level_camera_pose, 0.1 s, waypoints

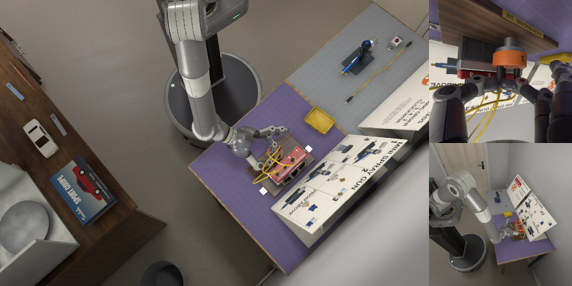R 95 1297 370, 83 50 -24, 28 0 96, 0, tips 0 -14 157, 30 96 176, 0 9 159, -30 94 176. Base. Camera 1388, -9 95 31, 100 9 0
R524824343583550476528500596000t500500500i500500500m500500500r500500500 B500500500

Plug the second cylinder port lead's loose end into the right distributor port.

R524825343583550476528500596001t500503497i500513493m500493494r500513494
